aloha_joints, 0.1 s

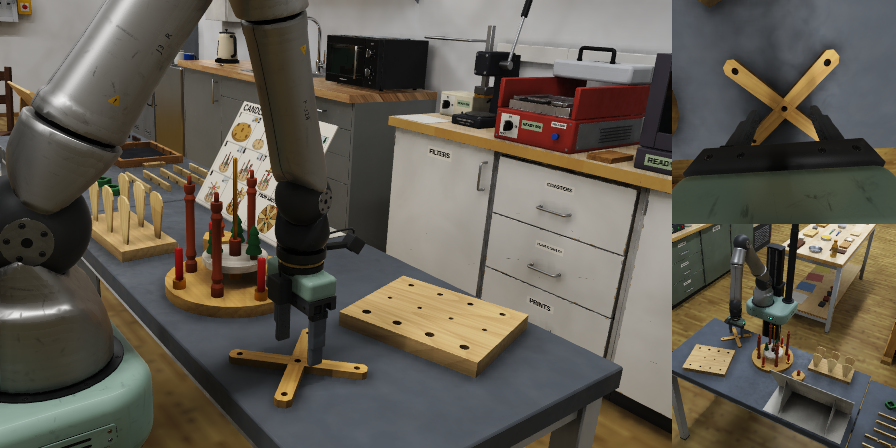R joints 17 26 17 138 -24 18 21, 375 -10 40, 0 1 -100, 0 -100 -1, 74. Torso joints 501. Base. Camera -87 -685 494, 58 75 -31, 80 -60 5
[0.297, 0.461, 0.290, 2.413, -0.412, 0.306, 0.360, 0.68, 0.501, 0.000, 0.000, 0.000]

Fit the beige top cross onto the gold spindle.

[0.234, 0.520, 0.222, 2.404, -0.453, 0.255, 0.395, 0.68, 0.501, 0.000, 0.000, 0.000]
